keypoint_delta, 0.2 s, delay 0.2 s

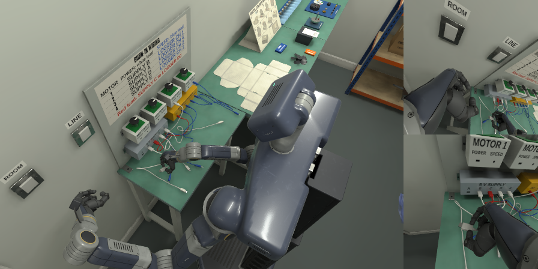R -149 1118 600, -31 89 -34, -53 13 84, 5, tips 18 33 107, 19 60 108, 7 45 62, -10 43 56, -22 42 51. L -325 845 366, 37 48 79, 93 -26 -28, 11, tips 17 -28 106, 17 -66 108, 7 -43 74, -10 -40 66, -21 -39 60. Base. Camera 1216, 2 81 59, 100 -2 0

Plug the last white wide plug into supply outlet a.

R493500500454500547478499546t504518491i503482488m500500501r500500500l500500500 L500500500504499499496501501t500500500i500500500m500500500r500500500l500500500
